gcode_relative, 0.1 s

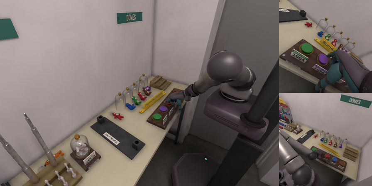R 340 139 919, 9 4 -99, 97 23 10, 72, tips 15 -12 123, 15 105 124, 6 43 75, -10 40 66, -21 39 60. Base. Camera -43 797 1499, 62 -57 -54, -68 -73 0

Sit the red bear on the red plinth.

G91 G1 X6.6 Y1.1 Z5.0 A0.0 B0.0 C-1.0 S52.3
M100 (thumb) 0.0 4.8 0.9
